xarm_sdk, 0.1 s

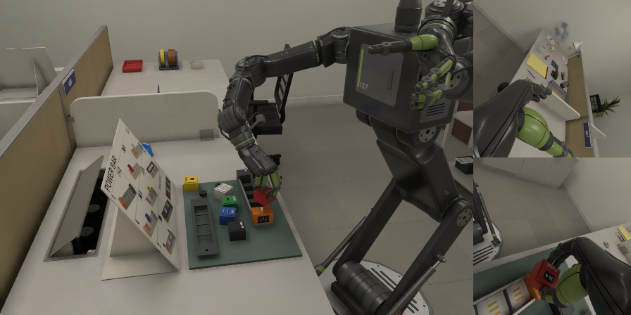R 441 -22 117, -1 0 -100, -37 93 1, 40, tips 16 19 124, 23 74 125, 6 74 125, -10 43 56, -22 42 51. L 421 369 557, 99 -6 -14, -1 -94 34, 96, tips 15 12 123, 21 -106 124, 4 -106 125, -13 -107 122, -28 -104 102. Base. Camera 929 848 734, -37 -81 -46, -90 43 -1
right.set_servo_cartesian([441.2, -21.6, 117.2, 179.5, -0.6, -158.3])
right.set_gripper_position(352)
right.move_thumb(15.5, 18.9, 124.4)
right.move_index(23.4, 73.8, 125.3)
right.move_middle(6.3, 73.6, 125.4)
right.move_ring(-10.2, 43.0, 55.9)
right.move_little(-22.0, 42.0, 51.3)
left.set_servo_cartesian([421.5, 369.4, 557.1, 112.2, -68.7, 65.7])
left.set_gripper_position(850)
left.move_thumb(15.0, 12.0, 123.1)
left.move_index(21.1, -105.6, 124.2)
left.move_middle(4.0, -106.2, 125.3)
left.move_ring(-12.6, -106.9, 121.5)
left.move_little(-28.1, -104.4, 102.2)
base.move(0.0, 0.0, 0.0)

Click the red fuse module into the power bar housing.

right.set_servo_cartesian([440.8, -34.8, 117.0, 179.1, -1.0, -138.2])
right.set_gripper_position(221)
right.move_thumb(17.0, 39.4, 119.9)
right.move_index(22.5, 65.0, 123.5)
right.move_middle(6.0, 64.3, 122.6)
right.move_ring(-10.4, 42.9, 56.0)
right.move_little(-21.5, 41.6, 51.4)
left.set_servo_cartesian([421.4, 369.4, 557.1, 112.0, -68.8, 65.8])
base.move(-0.1, -0.2, 0.0)
